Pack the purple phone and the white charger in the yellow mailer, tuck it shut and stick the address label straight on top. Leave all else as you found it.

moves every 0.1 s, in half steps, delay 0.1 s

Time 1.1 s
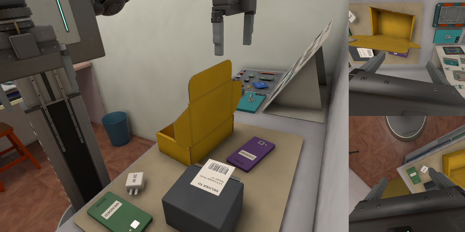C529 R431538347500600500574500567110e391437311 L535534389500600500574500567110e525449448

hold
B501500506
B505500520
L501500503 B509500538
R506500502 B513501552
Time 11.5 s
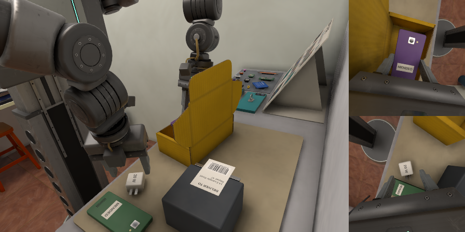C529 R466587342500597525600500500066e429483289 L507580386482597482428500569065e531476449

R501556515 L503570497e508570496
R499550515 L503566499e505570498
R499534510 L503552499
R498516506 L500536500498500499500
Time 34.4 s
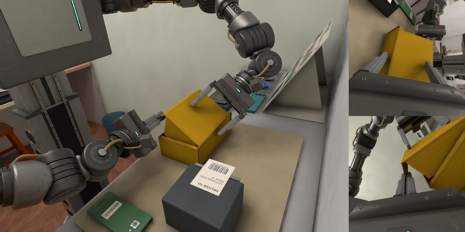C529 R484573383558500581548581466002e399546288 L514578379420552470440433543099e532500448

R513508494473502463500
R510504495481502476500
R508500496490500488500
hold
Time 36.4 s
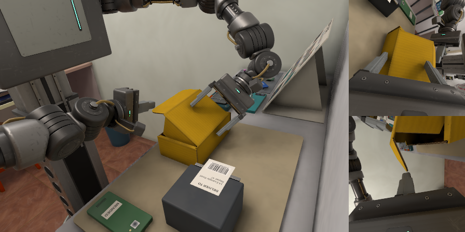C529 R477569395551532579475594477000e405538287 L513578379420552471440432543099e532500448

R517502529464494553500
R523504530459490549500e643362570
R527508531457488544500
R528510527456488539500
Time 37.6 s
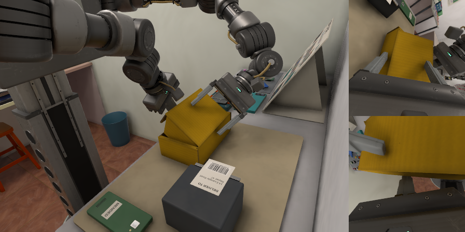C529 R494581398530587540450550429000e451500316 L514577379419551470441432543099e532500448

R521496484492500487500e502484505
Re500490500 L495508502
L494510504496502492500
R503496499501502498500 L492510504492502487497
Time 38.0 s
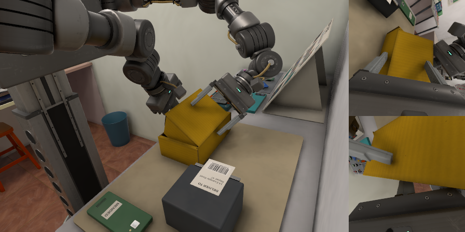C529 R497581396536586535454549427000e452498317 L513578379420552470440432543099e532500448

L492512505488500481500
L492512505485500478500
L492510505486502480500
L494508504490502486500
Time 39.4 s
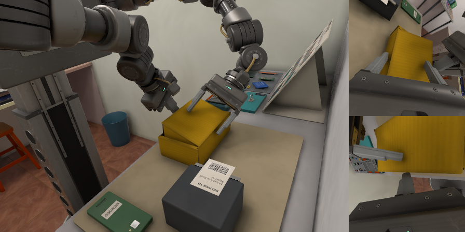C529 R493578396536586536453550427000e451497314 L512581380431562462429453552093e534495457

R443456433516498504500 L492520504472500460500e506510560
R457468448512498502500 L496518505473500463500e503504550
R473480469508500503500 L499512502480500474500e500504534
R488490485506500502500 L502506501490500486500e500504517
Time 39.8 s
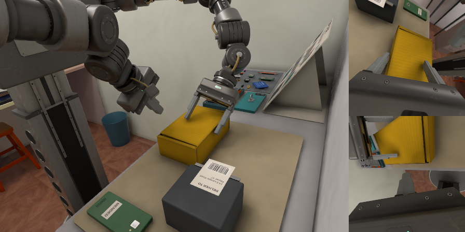C529 R482570383535582545452556433000e438494296 L510584381447569451421480557090e534497467

L502504501
R501500498 L508492503
L511476504502498505490
L517456500506494519500
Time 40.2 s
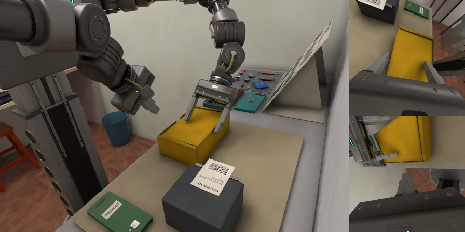C529 R480568381534582547452558434000e435494293 L511584381451570448420487558090e534497469

L520446492509488533474
L516460478512480545500
L510478465513476552480
L508488460513474553500
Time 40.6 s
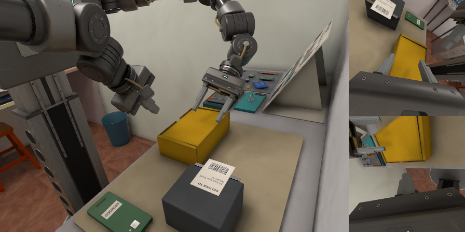C529 R480568381534582547452558434000e435494293 L515575379442562447420467550064e534496470

L510490461513474553485
L510490461512474555500
L510490459510474555491
L512496455510472555500
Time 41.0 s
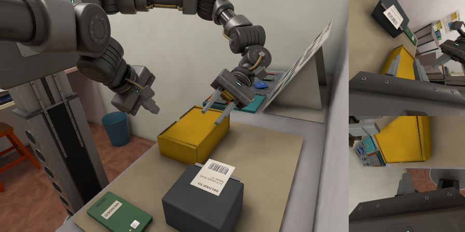C529 R480568381534582547452558434000e435494293 L517572371431542440433433531035e533509466

L515500452513472553497
L516506449513474553500
L518510445511474553500
R498500499 L518516443511474553500
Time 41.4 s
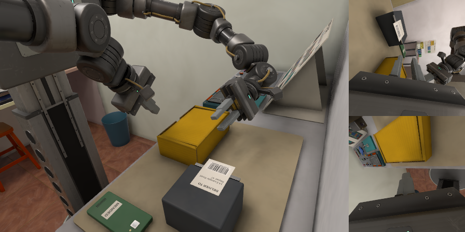C529 R480568381534582547452558434000e435494293 L520572361432520429461409513024e529525461

L518522443511474551500
L508528443509478541500
L496532447507484528500
L488530457503492514500
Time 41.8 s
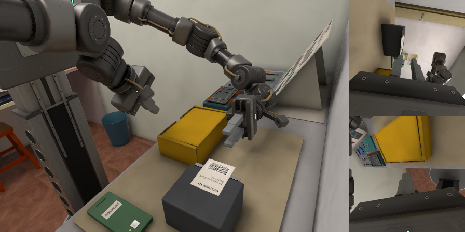C529 R480568381534582547452558434000e435494293 L523577349441502419494400502024e521539452

L486524469
L491514484
hold
hold
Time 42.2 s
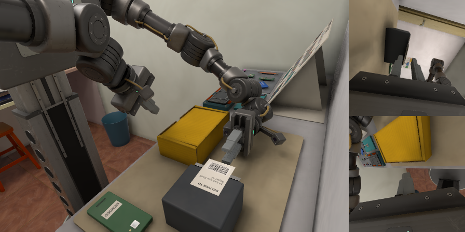C529 R480568381534582547452558434000e435494293 L521582343444500417500400500024e517543445

hold
R503498497495492496500 L495498492
R507498492492482493500 L489498483500500500492
R513498488486466486500 L482500474
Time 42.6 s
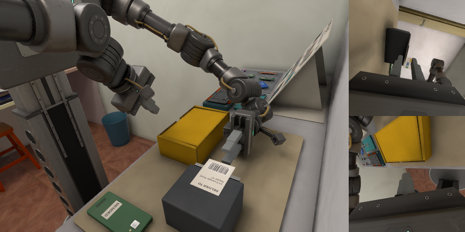C529 R480568381534582546454557432000e435493293 L520582342444500417500400500024e516543445

R519498483480452480500e506476506 L479500469500500500488
R522496480477446477500e507468509 L480500472
R525494479477444477500 L486500480500500500488
R523496478476442479500 L493502491
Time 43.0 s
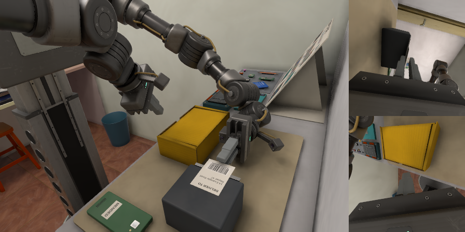C529 R484568378530584545484551416000e436489294 L517581336444500417500400500012e514543440

R525494479477442477500
R523496478477444477500
R523496478477444477500
R523496478477444477500
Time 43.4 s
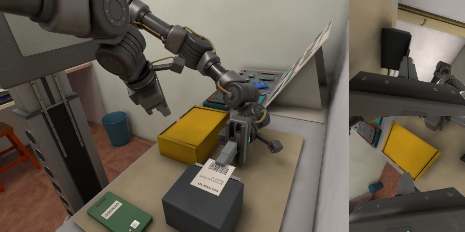C529 R489567373526587543528535411000e437483297 L516582336444500417500400500000e514544440

R523496478477444477500e510466519
R523496478477444477500
R522496480478448479500
R516496485483460483500
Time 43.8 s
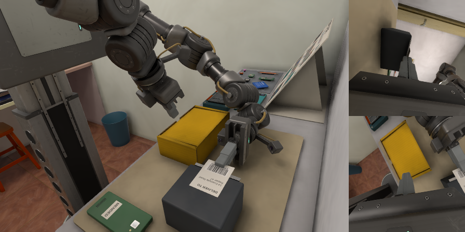C529 R494566368524589538567513427000e439477300 L516582335444500417500400500000e514544439

R512496490489474490500
R506498494494488494500
R501500498
R498500499500500500500
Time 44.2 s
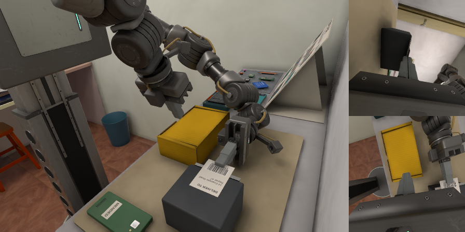C529 R497565366524591535582500442000e440474303 L516582335444500417500400500000e514544439

hold
R500500500
L500496500
L500484500
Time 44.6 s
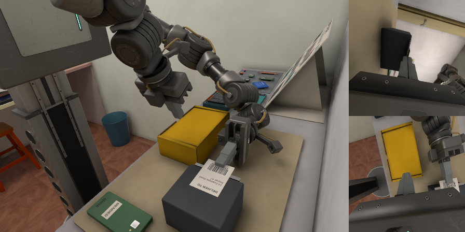C529 R497565366524591535582500442000e440474302 L516582335444500417500400500000e514544439

L499466504
L499440515
L499418527
L495406543503500497500
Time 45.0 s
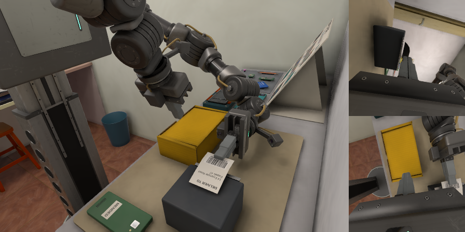C529 R497566366524591535582500442000e440474302 L515575336444500417500400500000e517542445

L494412559506500496500
L490438581512502491500
L487466602517502489500
L485482612519504488500
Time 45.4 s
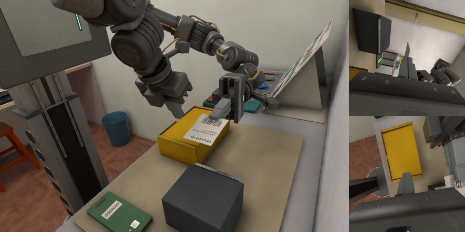C529 R497566366524591535582500442000e440474302 L514558348444506417497400495000e524535465

L487494614519504488500
L486516610517504489500
L487542602512502490500
L488566587508502495500
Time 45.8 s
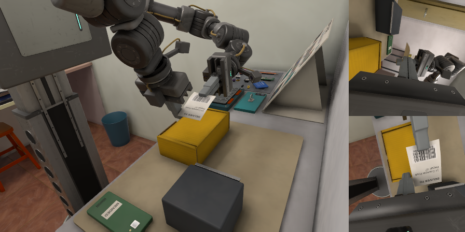C529 R497565366524590535582500442000e440474302 L512557371445522420487402482000e526527488

L492576569
L497566550
L499544533
L497520514
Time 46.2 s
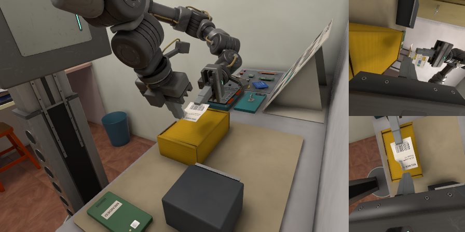C529 R497566366524590535582500442000e440474302 L510571387445526421485404478000e522529499

hold
hold
hold
R506508513 L501504509499506502500
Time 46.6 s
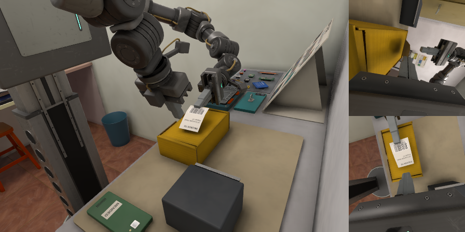C529 R497565366524591535582500442000e440474302 L509573389445526421485404478000e522529500

R514518526 L504508518501510503500
R525534549500498500500 L507516517
R535548563 L506522513502504501500
R533552561 L504526508
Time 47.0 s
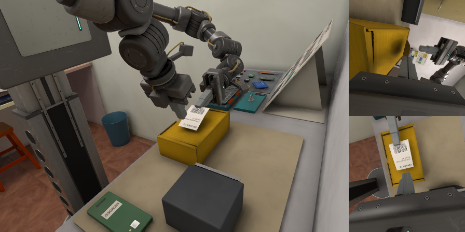C529 R499569371524591535582500443000e445478307 L510575391441526424485403479000e523529499

R525548543 L503522503
R511542523
R502534507 L498504499
R500524500
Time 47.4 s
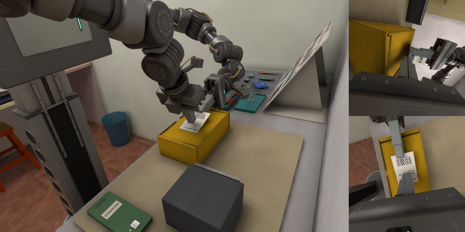C529 R505580381524591535582501443000e451486316 L511579392440526424485403478000e522530498

R498518499
R500510500
hold
hold
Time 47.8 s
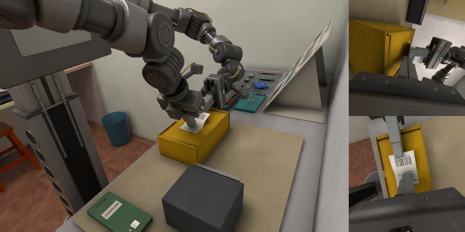C529 R505583381524590535582500443000e452489316 L511579392440526424485404478000e522530498

L499494497500500500512
L496488494
hold
hold
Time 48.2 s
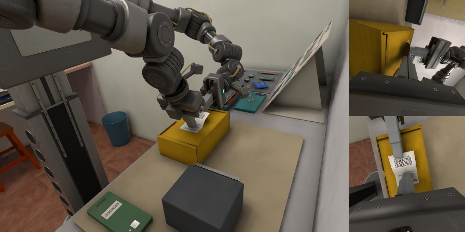C529 R505583381524590535582500443000e452489316 L510578392440526424484404479006e522530498

hold
L504498501
L511494510
L522488523499500502511
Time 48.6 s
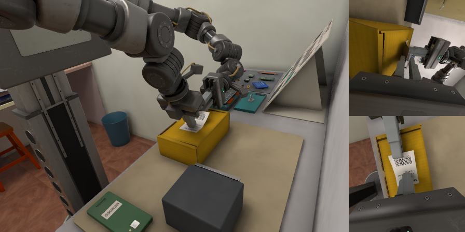C529 R505583381525590535582500443000e452489316 L510578392440526424485404478012e522529498

L536474543
R500506500 L545460557500500500534
R503496503 L543448552
R507486509 L530444536500500500539
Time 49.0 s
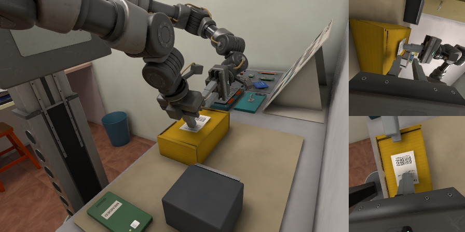C529 R505583381524590535582500443000e452489316 L517572400440526424485403479037e523524503

R518488526 L520440526
R524496534 L516438525500502500537
R516510527e514506531 L517442523e500460519
R507518511 L518446521500500500520
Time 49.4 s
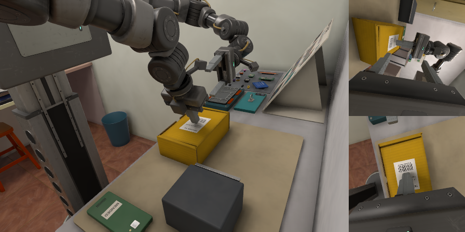C529 R508581386524591535582500443000e454489321 L522560406440526424485403479090e522517509

L514460515
R499508497 L507474509
L503488503
hold
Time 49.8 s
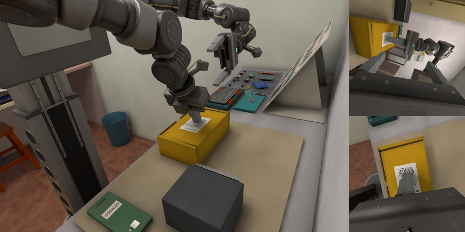C529 R509583387525590535582500443000e455489323 L525551410440526424485404478110e522511513

hold
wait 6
R498506499
R501496503
R505486508
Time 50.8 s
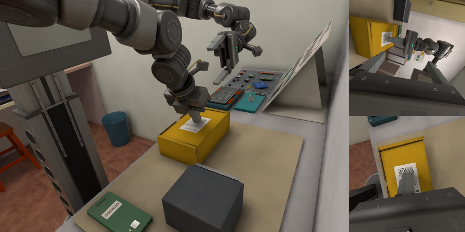C529 R509583387524590535582500443000e455489323 L525551410440526424485403479110e522511513

R515488522
R522498533
R518510528
R509516512
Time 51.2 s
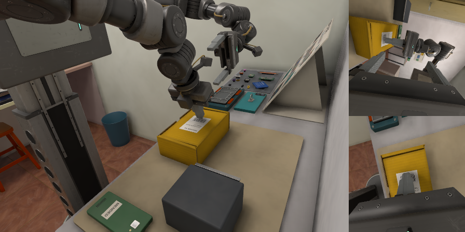C529 R512582392524591535582500443000e457489327 L525551410440526424485403479110e522511513

R500514500
hold
hold
hold
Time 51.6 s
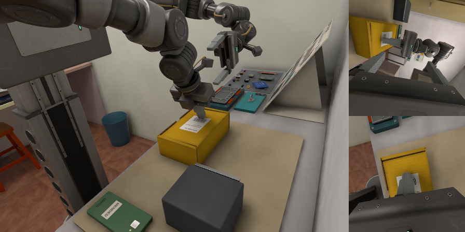C529 R513583393525590535582500443000e457491329 L525551410440526424485404479110e522511513

hold
hold
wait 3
R496492492
R490472486499500502518
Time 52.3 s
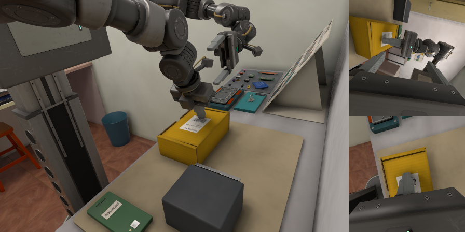C529 R513583393524590535582500443000e457491329 L525551410440526424485403479110e522511513

R482444472
R470430459500500500540
R461436448500500500534
R458450445500500500540
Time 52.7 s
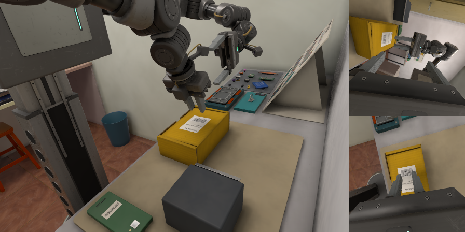C529 R508572387524591535582500443033e454483323 L525551410440526424485403479110e522511513

R461462443500500500533
R463462444500500500540e459460447
R462462446499498502530
R463466450499498502526
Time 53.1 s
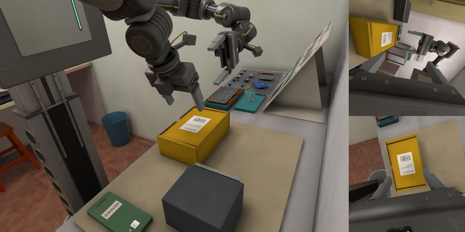C529 R500563375525590535582500443091e446474310 L525551410440526424485403479110e522511513

R472474460
R482482472 L500500500
R491492488
hold
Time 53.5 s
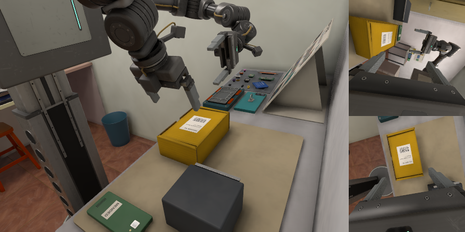C529 R495558367524591535582500443110e439469303 L525551410440526424485404479110e522511513

hold
hold
hold
hold
hold
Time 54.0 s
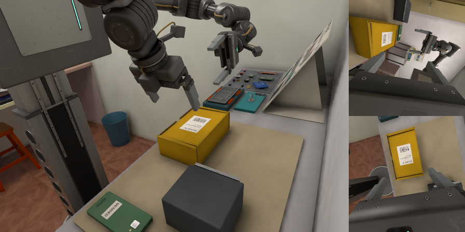C529 R495558367524591535582500443110e439469302 L525551410440526424485403479110e522511513

hold
hold
hold
hold
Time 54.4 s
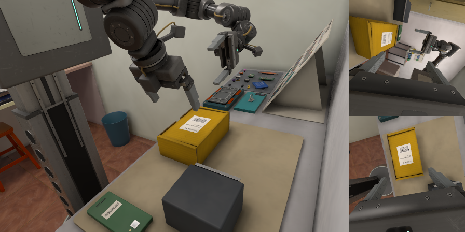C529 R495558367524591535582500443110e439469302 L525551410440526424485403479110e522511513

hold
hold
hold
hold
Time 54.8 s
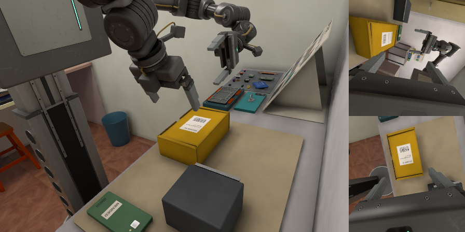C529 R495558367524591535582500443110e439469302 L525551410440526424485403479110e522511513

done
